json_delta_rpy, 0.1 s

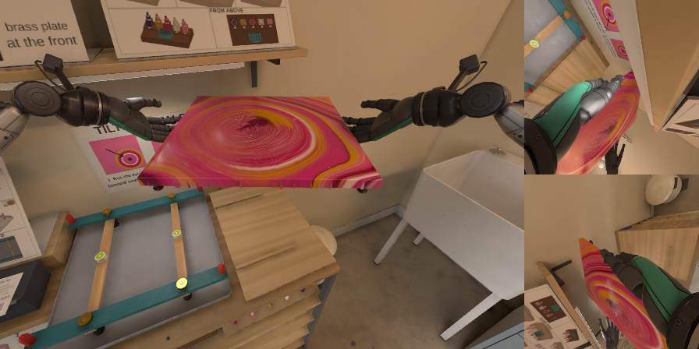R 570 -190 489, 51 85 14, 42 -11 -90, 16, tips 69 88 87, 30 115 117, 5 122 125, -19 114 119, -43 97 103. L 571 193 489, 50 -86 13, -43 -11 90, 16, tips 69 -87 87, 30 -114 118, 6 -122 125, -19 -115 119, -42 -97 103. Base. Head 0 38. Camera 88 0 665, 79 0 -62, 0 -100 0

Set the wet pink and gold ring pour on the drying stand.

{"right": {"grip": 0.15, "little": {"little_x": -0.3, "little_y": 1.1, "little_z": 0.3}}, "left": {"grip": 0.15}, "base": {"forward": -1.1, "left": 4.1, "turn_left": 0.5}}
